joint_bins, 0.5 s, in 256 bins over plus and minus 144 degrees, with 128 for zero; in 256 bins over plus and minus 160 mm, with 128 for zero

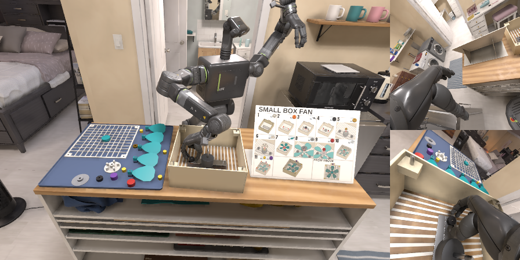R joints 110 43 -120 74 97 -111 163, 482 -398 38, 0 -1 -100, -74 -67 1, 30, tips 15 24 124, 24 69 125, 6 69 125, -10 41 63, -21 39 58. L joints 17 136 47 105 133 -92 43, 263 238 442, 0 0 -100, -100 0 0, 96, tips 15 12 123, 21 -106 124, 4 -106 125, -13 -107 122, -28 -104 102. Torso joints 272. Base. Camera 1128 -680 640, -76 35 -55, 40 92 3

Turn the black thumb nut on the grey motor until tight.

129 128 129 128 128 126 128 79 126 130 128 128 128 128 128 128 128 128 128 130 128 128 129 128 128 128 128 128 128 128 255 128 128 128 128 128 128 128 128 128 128 128 128 128 128 128 128 128 128 128
